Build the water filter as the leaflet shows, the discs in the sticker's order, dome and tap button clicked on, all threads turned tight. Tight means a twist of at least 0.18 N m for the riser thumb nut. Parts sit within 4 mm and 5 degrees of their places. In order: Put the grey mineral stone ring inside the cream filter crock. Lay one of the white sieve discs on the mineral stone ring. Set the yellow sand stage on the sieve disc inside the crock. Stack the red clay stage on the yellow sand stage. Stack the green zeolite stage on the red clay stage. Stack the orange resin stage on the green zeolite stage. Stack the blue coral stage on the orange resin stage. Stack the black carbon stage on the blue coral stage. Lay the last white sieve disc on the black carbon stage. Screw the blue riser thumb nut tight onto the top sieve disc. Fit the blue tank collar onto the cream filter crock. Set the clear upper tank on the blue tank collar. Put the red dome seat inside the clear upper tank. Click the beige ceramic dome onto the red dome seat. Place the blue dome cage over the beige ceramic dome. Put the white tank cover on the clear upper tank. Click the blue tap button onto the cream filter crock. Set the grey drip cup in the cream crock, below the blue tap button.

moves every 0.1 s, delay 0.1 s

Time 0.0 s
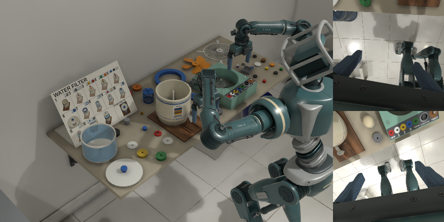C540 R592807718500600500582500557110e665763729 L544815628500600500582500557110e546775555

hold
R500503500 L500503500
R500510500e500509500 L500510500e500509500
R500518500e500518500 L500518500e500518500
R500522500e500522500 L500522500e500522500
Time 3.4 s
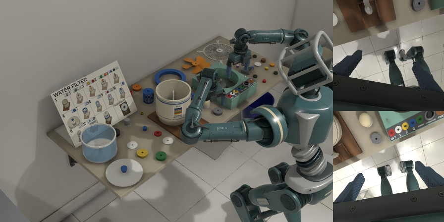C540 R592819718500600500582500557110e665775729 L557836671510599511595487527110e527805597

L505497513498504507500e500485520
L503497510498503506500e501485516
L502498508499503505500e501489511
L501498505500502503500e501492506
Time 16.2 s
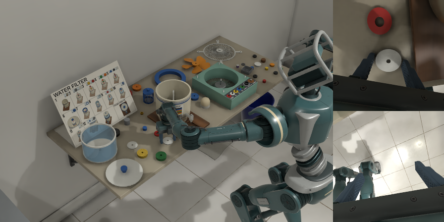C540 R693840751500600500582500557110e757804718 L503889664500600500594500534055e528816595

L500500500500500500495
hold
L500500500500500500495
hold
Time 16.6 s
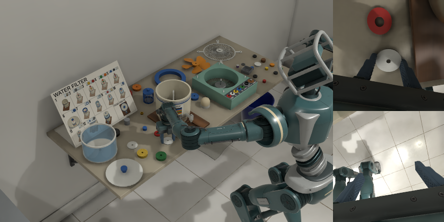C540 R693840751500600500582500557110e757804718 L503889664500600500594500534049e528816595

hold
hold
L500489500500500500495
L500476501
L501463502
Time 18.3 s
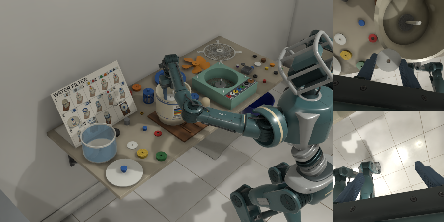C540 R693840751500600500582500557110e757805718 L507835692500600500594500534049e532797626

L506510544
L505510534
L503508522
L501504511
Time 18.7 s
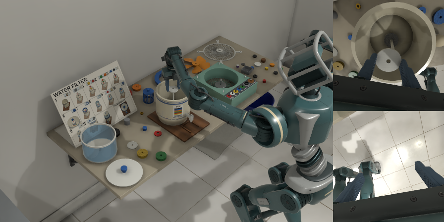C540 R693840751500600500582500557110e757805718 L510838709500600500594500534049e539797642

hold
hold
hold
L500505499
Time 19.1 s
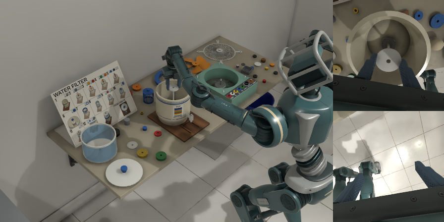C540 R693840751500600500582500557110e757805718 L510839711500600500594500534049e540797643

L501510500
L500511500
L500511500
L500517500
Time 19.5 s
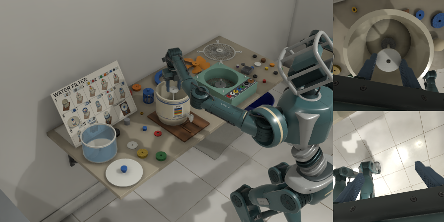C540 R693840751500600500582500557110e757805718 L510842711500600500594500534049e539799642

L500525500
L500533500
L500537499e497514496
L500531499
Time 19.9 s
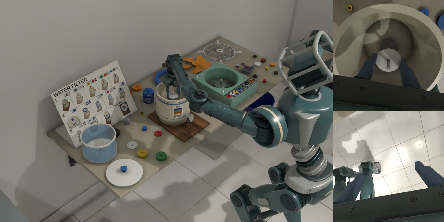C540 R693840751500600500582500557110e757805718 L510855711500600500594500534049e537806641

L500521500
L501511500
hold
hold
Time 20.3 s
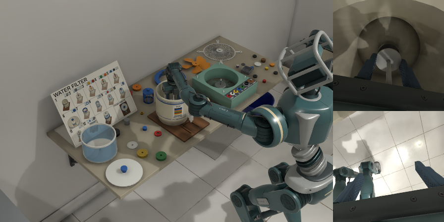C540 R693840751500600500582500557110e757805718 L511863711500600500594500534049e537808640

hold
L500500500500500500515
hold
hold
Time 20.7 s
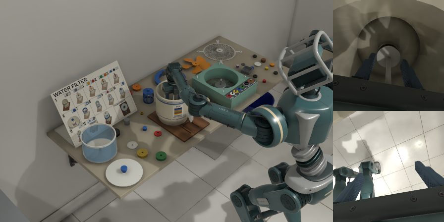C540 R693840751500600500582500557110e757805718 L511863711500600500594500534059e537808640

hold
L500493500
L500482500
L500468500
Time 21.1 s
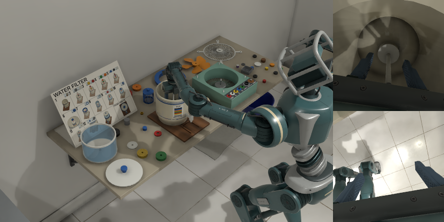C540 R693840751500600500582500557110e757805718 L511859711500600500594500534064e537807640

L500457500
L499454500
L499458499
L495465491
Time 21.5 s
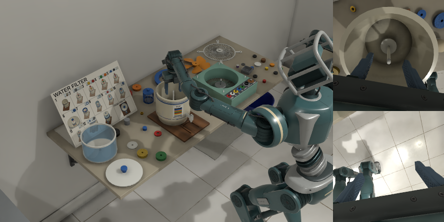C540 R693840751500600500582500557110e757805718 L510843711500600500594500534064e538801641

L487471478
L480481465e486490472
L476493457e483496461
L476506454
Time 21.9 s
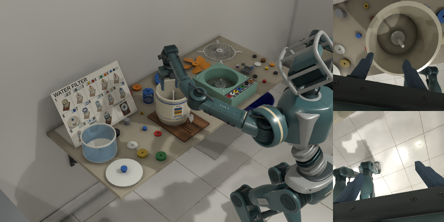C540 R693840751500600500582500557110e757805718 L504832700500600500594500534064e536795635

L477516455
L478523457
L479527458
L481531460
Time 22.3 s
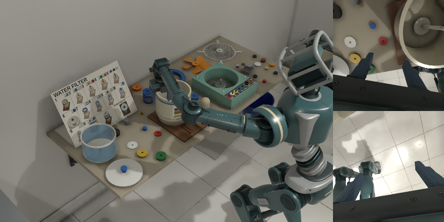C540 R693840751500600500582500557110e757805718 L493841678500600500594500534064e528801612

L481533462
L481534463
L480534463e500509474
L480534464
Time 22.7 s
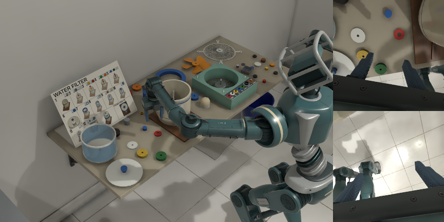C540 R693840751500600500582500557110e757805718 L484856661500600500594500534064e527806599

L480534465
L480534465
L479533466
L482527472
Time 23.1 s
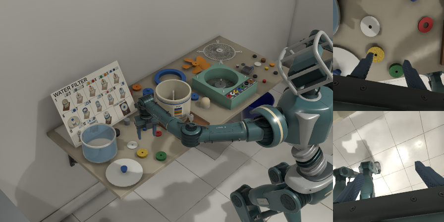C540 R693840751500600500582500557110e757805718 L475871646500600500594500534064e528811592

L487519480
L492511489
L497504495
hold
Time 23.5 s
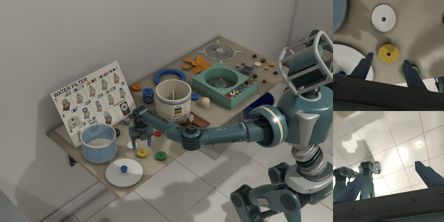C540 R693840751500600500582500557110e757805718 L472876640500600500594500534064e528813590

L500500500
hold
L500505501
L501513500
L502519500
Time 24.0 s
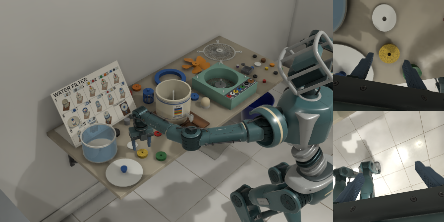C540 R693840751500600500582500557110e757805718 L471877640500600500594500534064e528813591

L502521500
L501519500
L500514500
L500509500
